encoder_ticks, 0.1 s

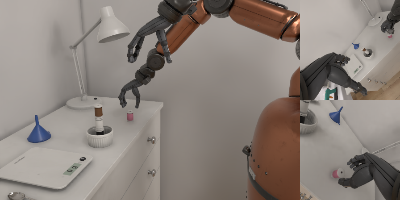R joints 4 58 -11 79 -32 5 18, 649 -241 871, 0 -1 -100, 100 0 0, 44, tips 13 11 105, 18 68 106, 3 67 106, -11 68 102. L joints -31 19 -5 115 -62 33 69, 475 38 1109, 0 0 -100, -100 0 0, 81, tips 13 10 103, 18 -89 104, 3 -89 105, -11 -90 102. Torso joints 146. Camera 264 737 1230, 28 -91 -31, -96 -29 -1
2097,2704,1924,2944,1678,2106,2249,44,13,11,105,18,68,106,3,67,106,-11,68,102,1692,2269,1986,3352,1346,2428,2838,81,13,10,103,18,-89,104,3,-89,105,-11,-90,102,146

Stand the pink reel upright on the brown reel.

2098,2710,1923,2939,1679,2104,2250,44,13,11,105,18,68,106,3,67,105,-11,68,102,1692,2269,1986,3352,1346,2428,2838,81,13,10,103,18,-89,104,3,-89,105,-11,-90,102,146
